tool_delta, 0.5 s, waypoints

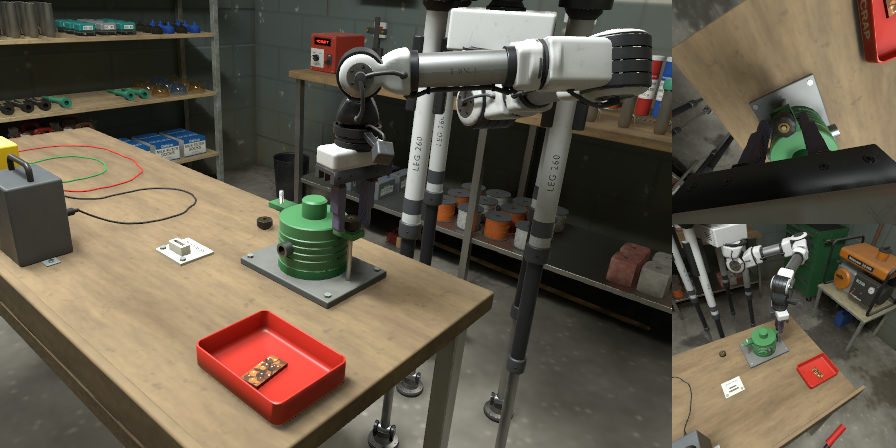R 39 333 787, 0 100 0, -80 0 -59, 41. Base. Camera 455, 2 40 92, 100 -5 0

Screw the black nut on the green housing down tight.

R501500500500500500460 B500501500
